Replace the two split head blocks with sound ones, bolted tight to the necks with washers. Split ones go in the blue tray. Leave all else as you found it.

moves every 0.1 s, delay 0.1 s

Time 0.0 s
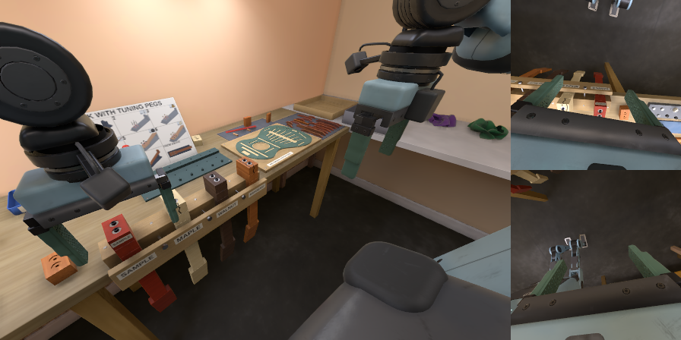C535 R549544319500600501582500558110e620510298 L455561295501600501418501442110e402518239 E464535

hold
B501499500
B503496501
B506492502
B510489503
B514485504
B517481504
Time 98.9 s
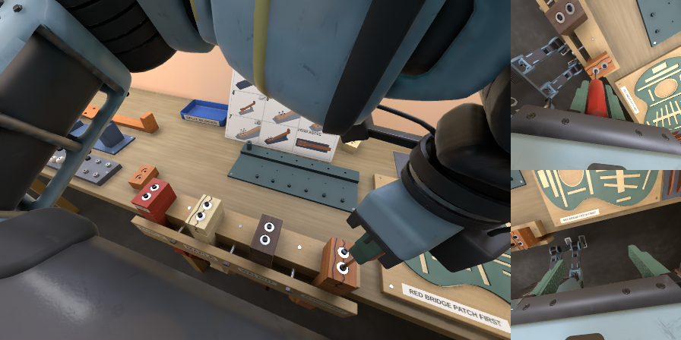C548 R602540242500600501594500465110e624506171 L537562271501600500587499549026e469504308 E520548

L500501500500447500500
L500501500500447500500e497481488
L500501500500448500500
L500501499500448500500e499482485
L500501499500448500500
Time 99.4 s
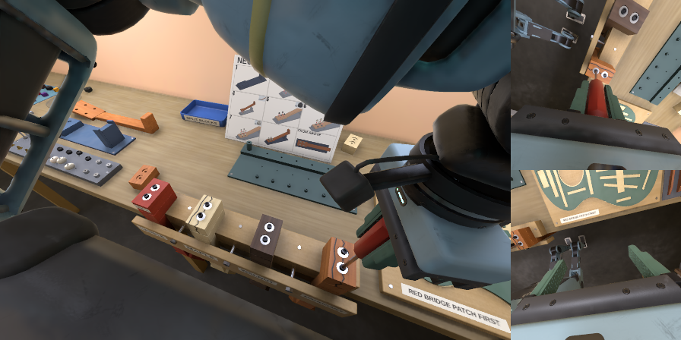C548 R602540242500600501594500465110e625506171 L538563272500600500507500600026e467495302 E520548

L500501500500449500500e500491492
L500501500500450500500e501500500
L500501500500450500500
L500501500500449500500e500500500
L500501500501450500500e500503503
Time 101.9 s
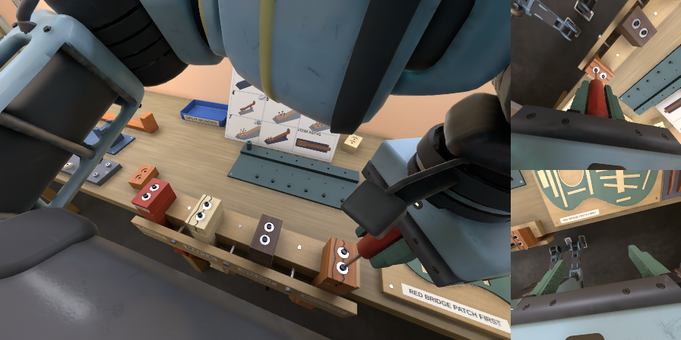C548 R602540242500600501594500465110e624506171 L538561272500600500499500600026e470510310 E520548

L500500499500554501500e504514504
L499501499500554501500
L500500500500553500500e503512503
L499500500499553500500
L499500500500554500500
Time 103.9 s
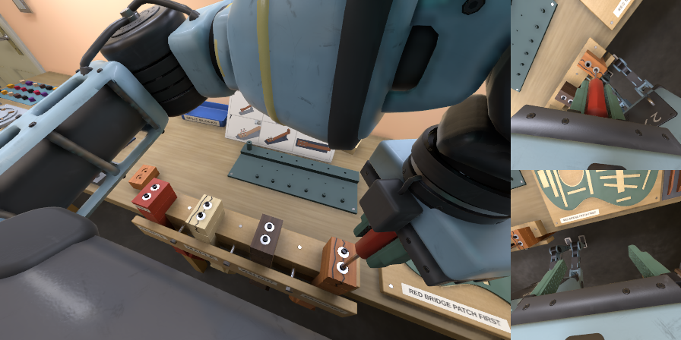C548 R602540242500600501594500465110e625506171 L537561272501600500507500400026e473521313 E520548

hold
L500504500
L500501500
L501501501
hold
L500503501
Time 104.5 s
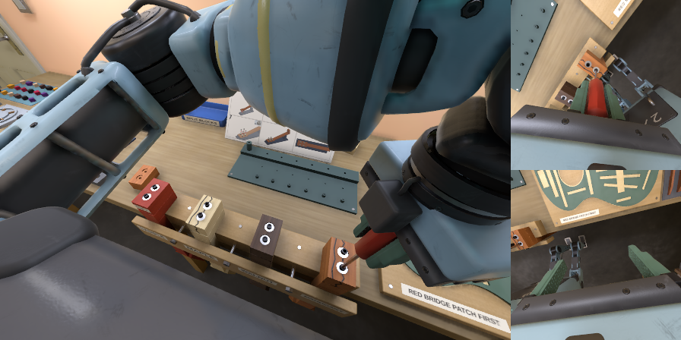C548 R602540242500600501594500465110e625506171 L537561272501600500507500400026e473521313 E520548

L500505500
L500504501
hold
hold
hold
L500503500500496501500
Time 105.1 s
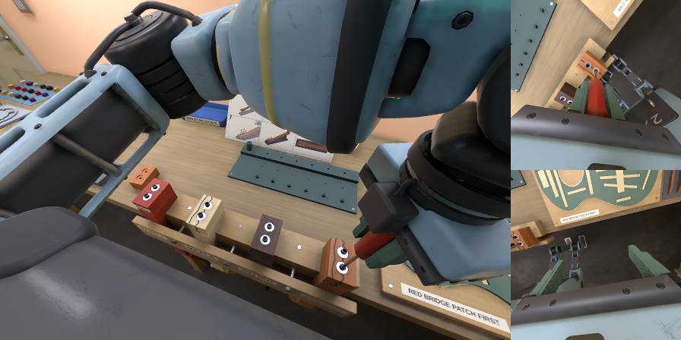C548 R602540242500600501594500465110e625506171 L537562272501600500507500400026e473522314 E520548

L500503500501477501500
L500503500501456500500e498488497
L500503500501446500500
L500503499500444500500e496484496
L500503499500444500500
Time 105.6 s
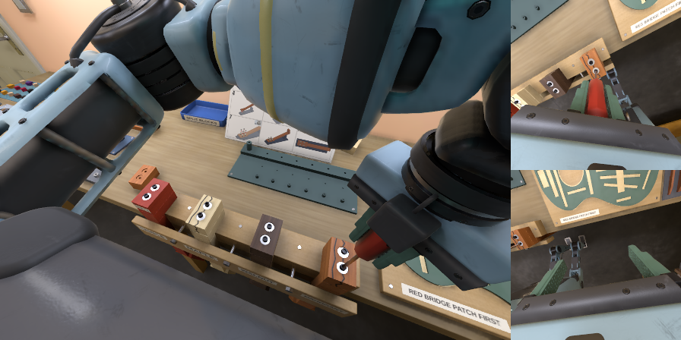C548 R602540242500600501594500465110e625506171 L537562272500600500557500418026e472518313 E520548

L500503499500447500500
L500503499500467500500
hold
hold
hold
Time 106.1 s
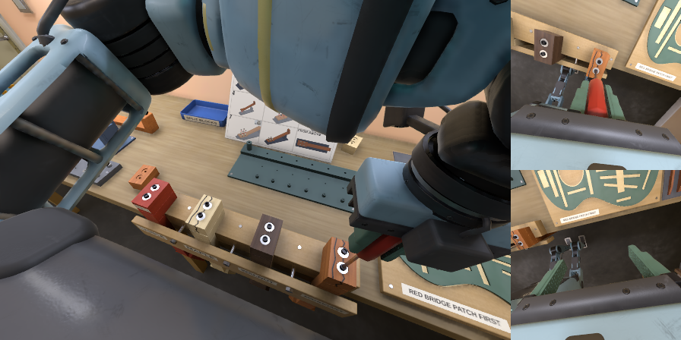C548 R602540242500600501594500465110e625506171 L537562271500600501597500474026e471512311 E520548

L500500500
L499496501499503500500
L499496501499522501500e500502501
L499498500500543501500e503508502
L500499500500553500500
L500500500500555500500e503514504
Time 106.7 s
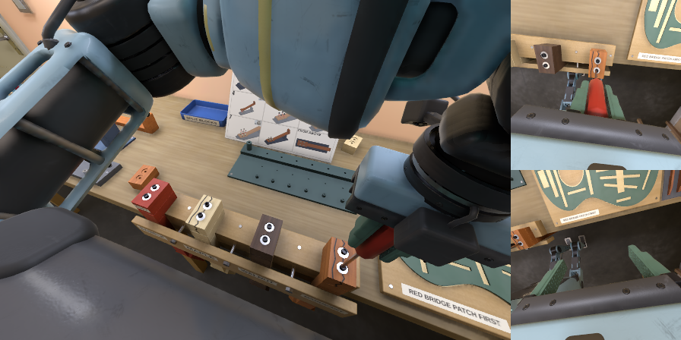C548 R602540242500600501594500465110e624506171 L537561272500600500583500445026e471514312 E520548

L500500501500555500500
L500500501500552500500
L500504500500532500500
L500507500500508500500
L500507500500479500500e498497500
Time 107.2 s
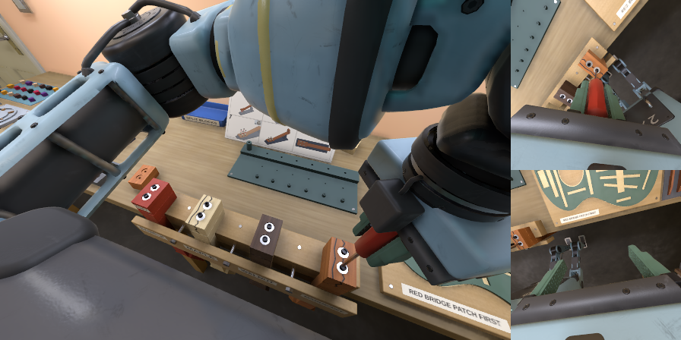C548 R602540242500600501594500465110e624506171 L537561272500600500509500400026e473522313 E520548

L500507500499456500500e496491499
L500507499500446500500e496488498
L501507499500444500500e497488497
L500507499500444500500e496487497
L500507500499447500500e496488497
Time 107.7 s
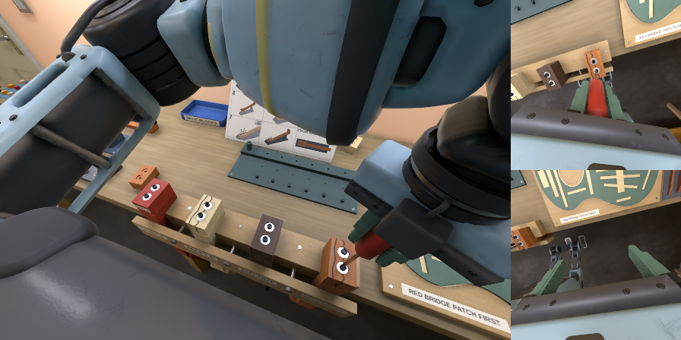C548 R602540242500600501594500465110e625506171 L537561272501600501572500431026e472516312 E520548

L501507500499466500500
hold
L501507500500497500500
L500507500
hold
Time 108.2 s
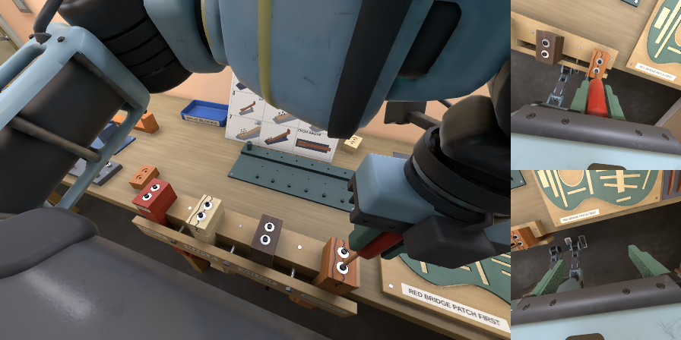C548 R602540242500600501594500465110e625506171 L537561272500600501596500474026e471512311 E520548

L500506500
L500503500
L499500501499503500500
L499499501499522501500
L499499501500543501500e503513504
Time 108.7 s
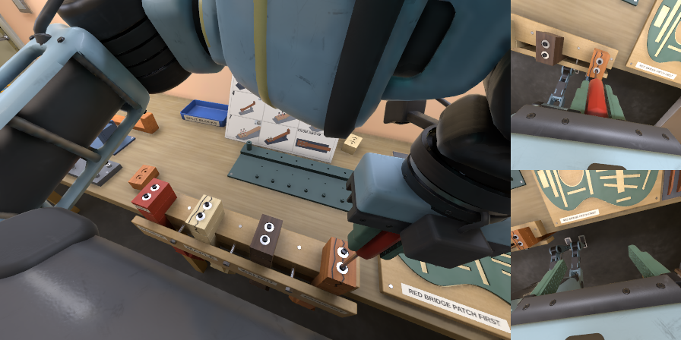C548 R602540242500600501594500465110e624506171 L537561272500600500595500468026e470512311 E520548

L500500500500552500500
L500500500500554500500e502513504
L500500501499555500500
L500500501499552500500e504512502
L501500499500533500500
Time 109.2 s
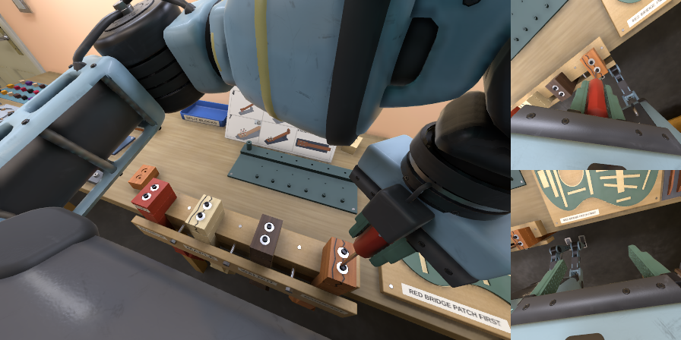C548 R602540242500600501594500465110e624506171 L537561272500600500526500404026e472520313 E520548

L502501498
L502503499
L501505500500500500500
L500505500
hold
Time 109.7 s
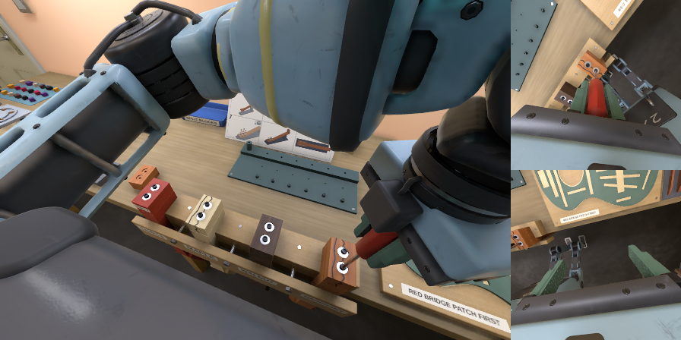C548 R602540242500600501594500465110e625506171 L537561272501600500507500400026e473522313 E520548

hold
L500505500
L500506500500496501500
L500506500500477500500
L500506500500456500500e497492499
L500506500500446500500e496488498
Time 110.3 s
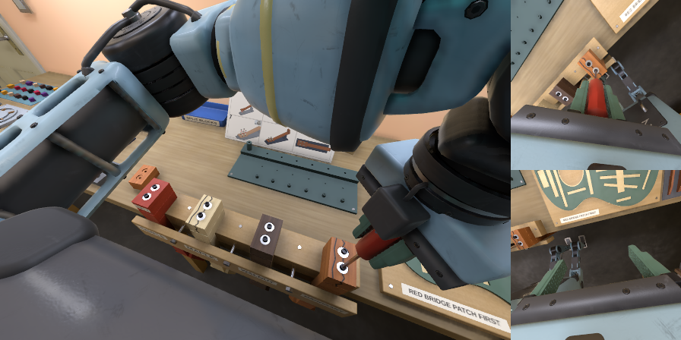C548 R602540242500600501594500465110e625506171 L537561272501600500529500404026e473521313 E520548

L500506499500444500500e496486497
L500506499500444500500e496487497
L500506499500448500500e497489497
L501506499499467500500
hold
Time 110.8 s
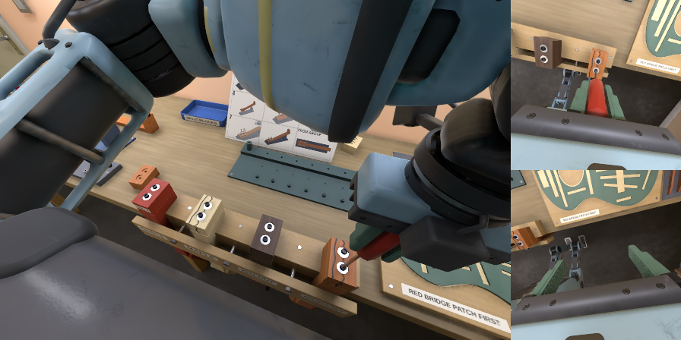C548 R602540242500600501594500465110e625506171 L537561271500600501595500470026e471513311 E520548

hold
L500506499
L500505499
L500502500
L499499501499503500500
L499498501499522500500
L499499501500543500500e503511503
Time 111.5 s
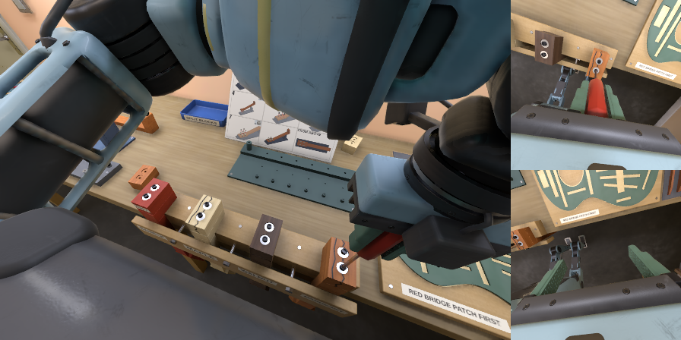C548 R602540242500600501594500465110e624506171 L537561272500600500595500468026e471513311 E520548

L500500500500553501500
L500500500500555500500e503512503
L500500501500555500500
L499500501500551500500
L500500499499532500500
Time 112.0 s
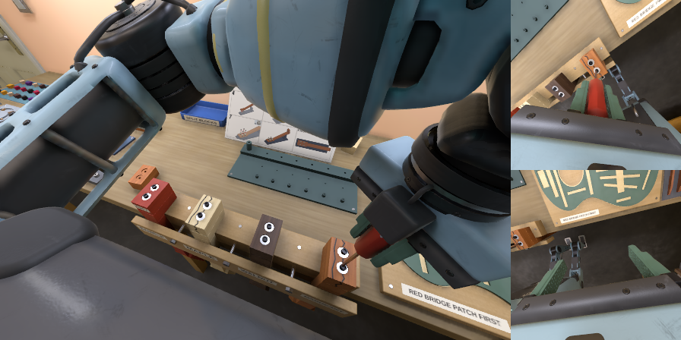C548 R602540242500600501594500465110e624506171 L537561272500600500526500403026e473520313 E520548

L501501499500511500500
L501503499
L500505499
L500506500
hold
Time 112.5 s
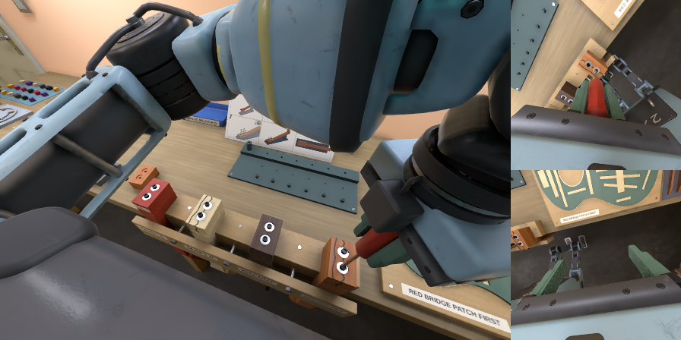C548 R602540242500600501594500465110e625506171 L537561272501600501508501400026e474522314 E520548

L501506500499500501500
hold
hold
L500503500
L500501500
L500500500
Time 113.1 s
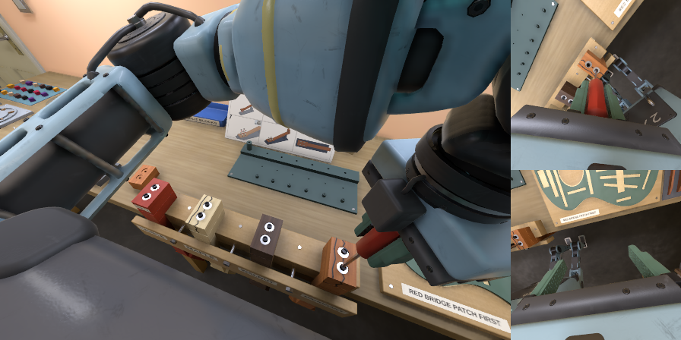C548 R602540242500600501594500465110e625506171 L537561272500600500507500400026e474522313 E520548

hold
L500503499
L500505499
L500504500
hold
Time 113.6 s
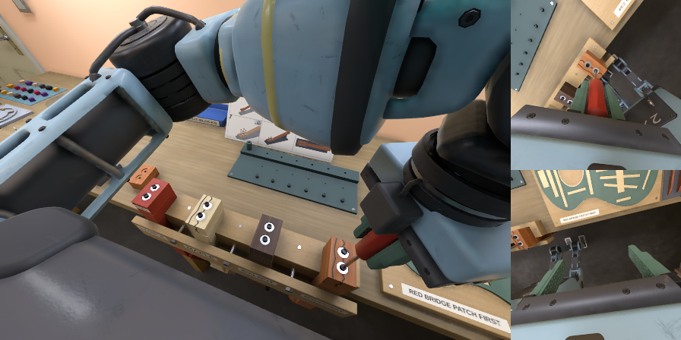C548 R602540242500600501594500465110e624506171 L537562271500600500507500400026e474523313 E520548

hold
L500503500
L499503500500496500500
L499504500500477500500e496493500
L500504500500457500500e496487498
L500504499500447501500e497486497
L500504499500444501500
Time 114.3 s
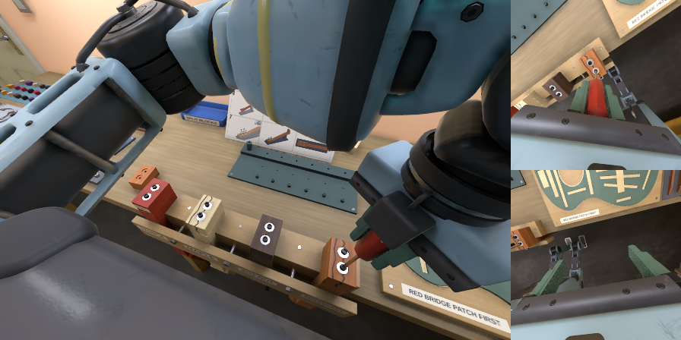C548 R602540242500600501594500465110e625506171 L537562271501600500548500412026e473520313 E520548

L500504499500444500500
L500504499500448500500e498488496
L500504499500467500500
L500504500499487501500
L500504500499497501500
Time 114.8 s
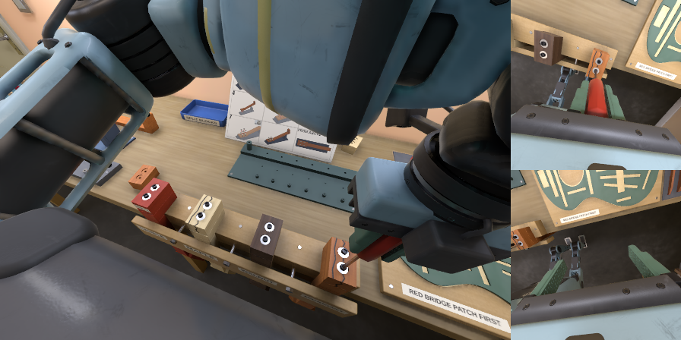C548 R602540242500600501594500465110e625506171 L537562271501600501596500473026e471513311 E520548

hold
L500503499
L499500500
L499497501499504500500
L499496501499523500500
L499498501500543501500e503511503
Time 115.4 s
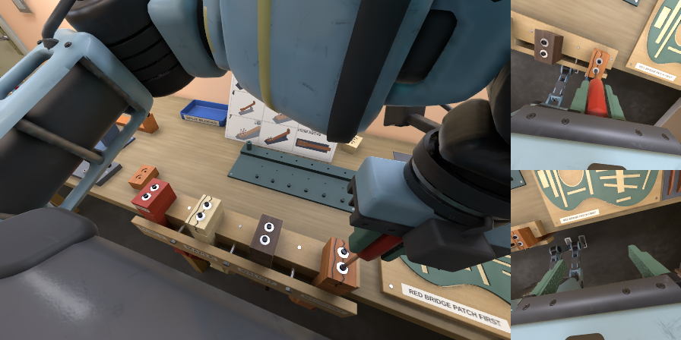C548 R602540242500600501594500465110e624506171 L537561271500600500596500472026e471513312 E520548

L500500501500553501500
L500500501500555500500e503512503
L500500500499555500500
L500500500500551500500
L500504500500532500500
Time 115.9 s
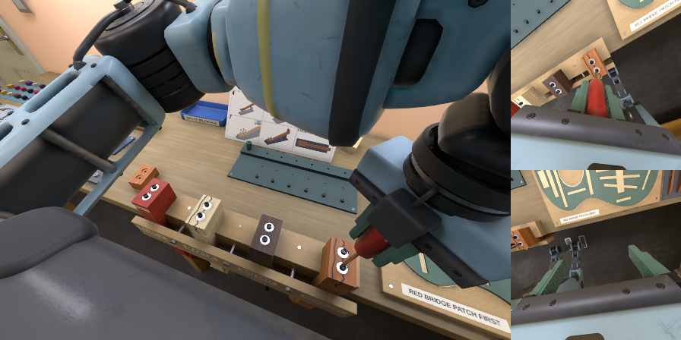C548 R602540242500600501594500465110e624506171 L537561272500600500535500406026e473520313 E520548

L500507500500507500500
L500507500500479500500e497495500
L500507500500456500500e496490499
L500507500500446500500e496491499
L500507500500444500500e497490498
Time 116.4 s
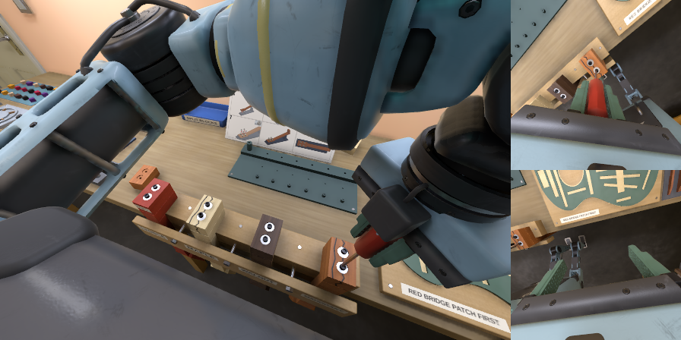C548 R602540242500600501594500465110e625506171 L537561272501600500539500408026e473520313 E520548

L501507500500444500500e496489498
L501507500500447500500e496487497
L501507500500466500500
L501507500500487500500
hold
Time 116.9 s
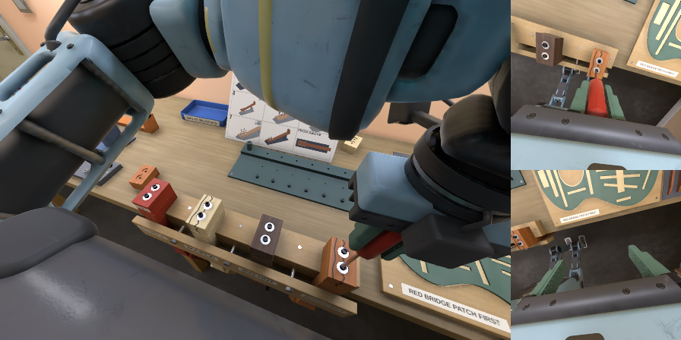C548 R602540242500600501594500465110e625506171 L537561272500600500596500472026e471514312 E520548

hold
L499504501
L498501501500502500500
L498500501500522500500
L499500500500543500500
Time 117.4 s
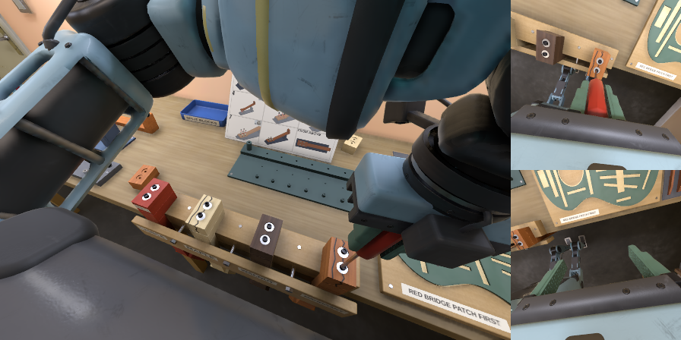C548 R602540242500600501594500465110e624506171 L537561272500600500596500472026e471514312 E520548

L500500500499552500500e504513503
L500500501499554500500
L500500501500555500500
L500500500500551500500e504510501
L502500500500532500500
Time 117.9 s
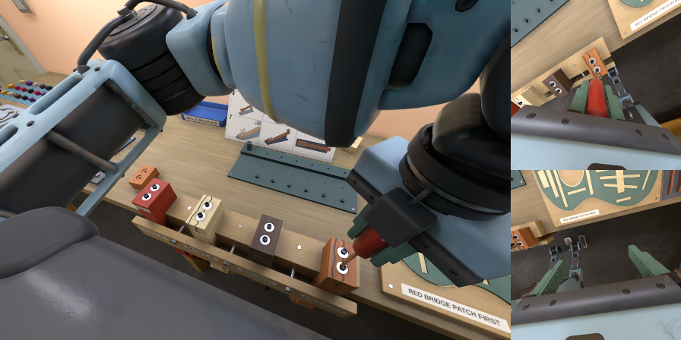C548 R602540242500600501594500465110e624506171 L536561272500600500535500406026e473522314 E520548

L503501499500512500500e501495498
L502503499e498490498
L501506499e497492499
hold
hold
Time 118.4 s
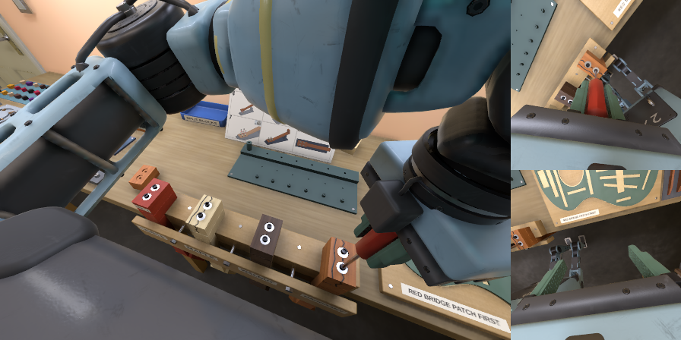C548 R602540242500600501594500465110e625506171 L537561272500600500507500400026e473519313 E520548

hold
hold
L500506500
L500506500500496500500
L500506500500477500500
L500506500500456500500e497493499
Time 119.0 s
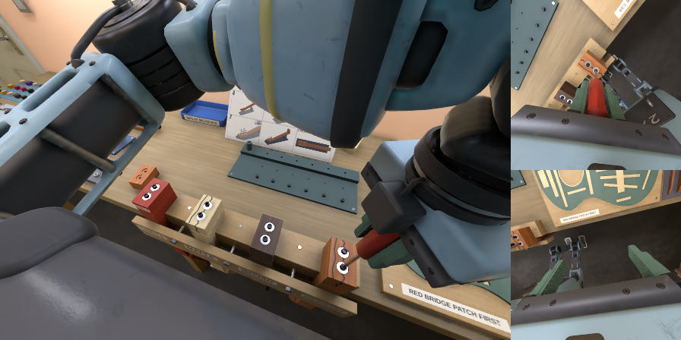C548 R602540242500600501594500465110e625506171 L537561272500600500513500401026e473519313 E520548

L500504500500446500500e496487497
L500504500500445500500e496485496
L500504499500444500500e496486496
L500504499500448500500e498487495
L500504499500467500500e499493497
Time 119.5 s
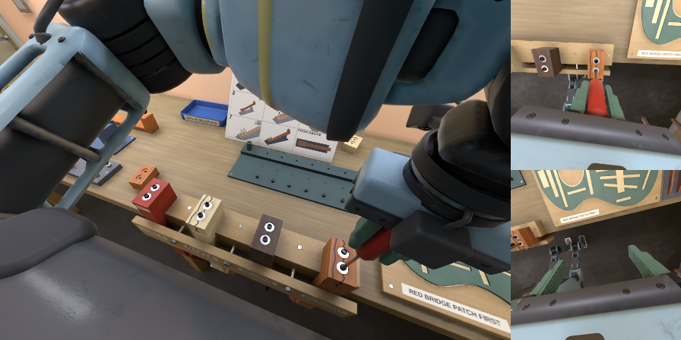C548 R602540242500600501594500465110e625505171 L537562271500600500590500456026e471512311 E520548

Le500498499
hold
hold
L500500500
L499497501499503500500
L499496501499522501500
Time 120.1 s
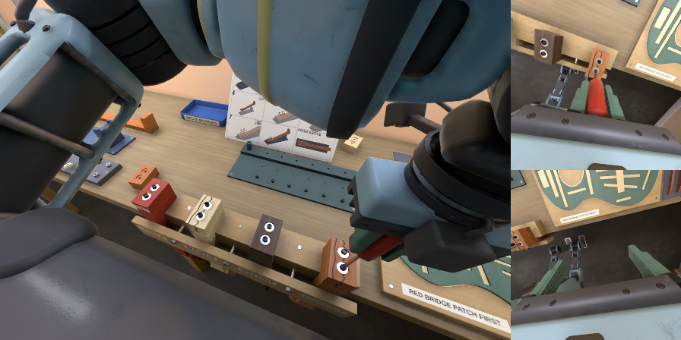C548 R602540242500600501594500465110e624506171 L537562271500600501597500474026e470509310 E520548

L499498501500543501500e503511504
L500500500500553500500
L500500500500555500500e503515505
L499500501499556500500
L500500501499552500500e504514503
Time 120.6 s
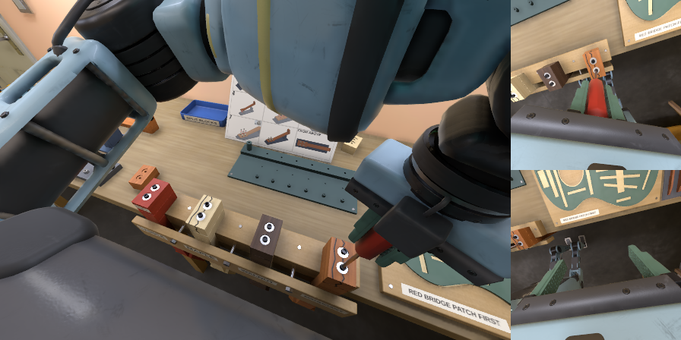C548 R602540242500600501594500465110e624506171 L537561272500600500554500416026e471516312 E520548

L500504501500532500500
L500507500501507500500
L500507500501479500500
L500507500500456500500e497493499
L500507500499446500500e495488498
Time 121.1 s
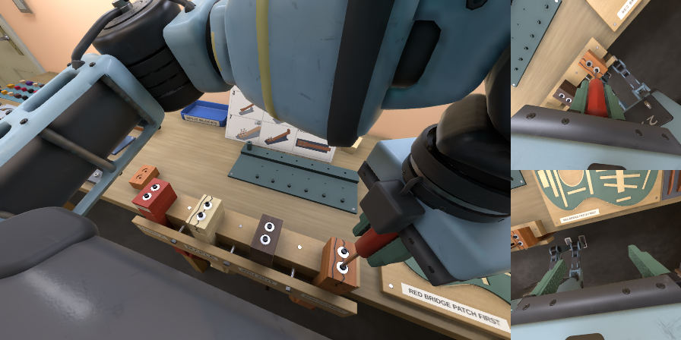C548 R602540242500600501594500465110e625506171 L537561272501600501521500402026e472519313 E520548

L501507500500444500500e495486497
L501507500500443501500e497487496
L500507499500447501500e498489496
L500507499500466500500e498493498
Le500500500
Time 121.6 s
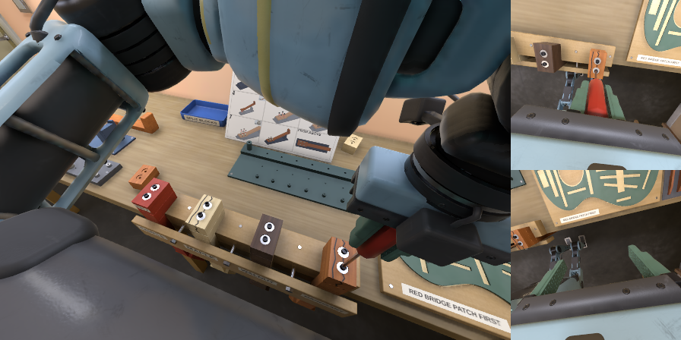C548 R602540242500600501594500465110e625506171 L537561272500600500593500464026e470511311 E520548

L500507500
hold
hold
L500504500
L499501501499503501500
